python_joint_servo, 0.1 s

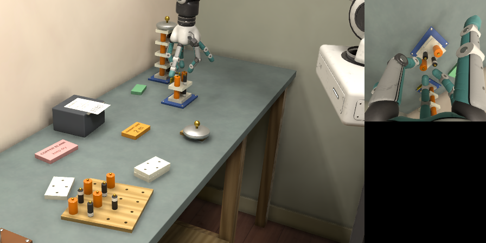R joints 46 60 67 -1 52 -10, 526 -491 120, 0 -2 -100, 81 -58 1, 35, tips 0 -26 147, 106 -34 136, 15 20 147, -15 21 147, -109 -36 132. Torso joints 778. Camera 437 1116 673, 5 -90 -43, -100 -8 5
arm.servo_j([0.808, 1.050, 1.172, -0.013, 0.903, -0.178])
arm.gripper.move(0.035)
arm.move_thumb(0.000, -0.026, 0.147)
arm.move_index(0.106, -0.034, 0.136)
arm.move_middle(0.015, 0.020, 0.147)
arm.move_ring(-0.015, 0.021, 0.147)
arm.move_little(-0.109, -0.036, 0.132)
torso.move(0.778)

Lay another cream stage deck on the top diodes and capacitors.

arm.servo_j([0.763, 0.959, 1.310, -0.015, 0.858, -0.132])
arm.gripper.move(0.056)
arm.move_thumb(0.000, -0.037, 0.147)
arm.move_index(0.109, -0.035, 0.132)
arm.move_middle(0.022, 0.030, 0.147)
arm.move_ring(-0.022, 0.030, 0.147)
arm.move_little(-0.112, -0.037, 0.130)
